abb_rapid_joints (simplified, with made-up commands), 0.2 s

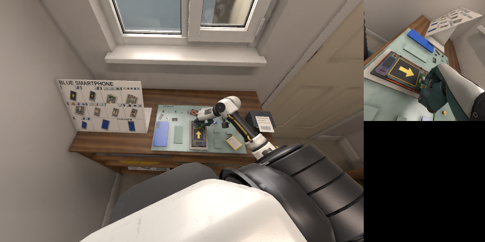R joints -5 36 107 64 -73 -49, 378 -299 37, 1 0 -100, 54 84 1, 2, tips 18 34 106, 18 57 108, 7 44 69, -10 41 61, -22 39 56. Torso joints 380. Base. Camera 64 -32 708, 49 -21 -85, -39 -92 0
MoveAbsJ [-4.9,36.1,107.5,63.6,-72.7,-49.4], v10, fine, tool0;
g_MoveTo 1.8;
Set_thumb [17.5,33.8,106.3];
Set_index [18.4,57.2,107.9];
Set_middle [6.7,44.0,69.3];
Set_ring [-10.3,41.1,61.4];
Set_little [-21.6,39.4,55.5];
Set_torso [380.0];
Set_base [0.0,0.0,0.0];

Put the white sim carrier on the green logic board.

MoveAbsJ [-4.7,35.8,107.1,63.4,-72.5,-49.3], v10, fine, tool0;
g_MoveTo 0.3;
Set_thumb [17.5,34.8,105.7];
Set_index [18.2,55.5,107.1];
Set_middle [6.6,44.0,69.8];
Set_ring [-10.5,41.3,61.3];
Set_little [-21.2,39.4,56.0];
